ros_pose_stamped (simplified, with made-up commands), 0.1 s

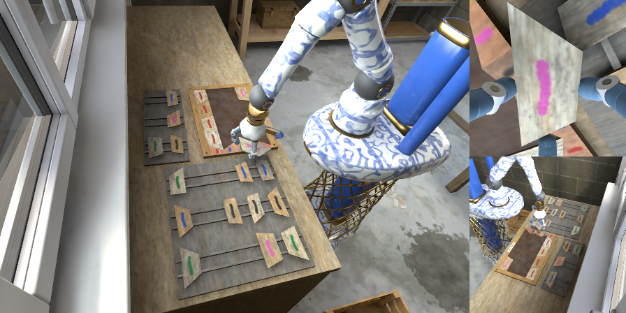R 413 -46 52, -2 -15 -99, 90 44 -9, 63, tips 0 -38 146, 32 19 146, -37 21 146. Base. Camera 702 587 781, -23 -61 -76, -96 25 10
pose: {position: {x: 0.4133, y: -0.0458, z: 0.0516}, orientation: {x: 0.526, y: 0.847, z: -0.070, w: 0.030}}
gripper: {position: 0.0627}
thumb: {thumb_x: 0.0000, thumb_y: -0.0378, thumb_z: 0.1463}
index: {index_x: 0.0322, index_y: 0.0186, index_z: 0.1465}
middle: {middle_x: -0.0373, middle_y: 0.0214, middle_z: 0.1465}
base: {forward: 0.0000, left: 0.0000, turn_left: 0.000}

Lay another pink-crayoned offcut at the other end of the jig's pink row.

pose: {position: {x: 0.3858, y: -0.0816, z: 0.0515}, orientation: {x: 0.653, y: 0.752, z: -0.076, w: 0.046}}
gripper: {position: 0.0594}
thumb: {thumb_x: 0.0000, thumb_y: -0.0362, thumb_z: 0.1467}
index: {index_x: 0.0304, index_y: 0.0158, index_z: 0.1458}
middle: {middle_x: -0.0376, middle_y: 0.0215, middle_z: 0.1471}
base: {forward: 0.0000, left: 0.0001, turn_left: 0.000}
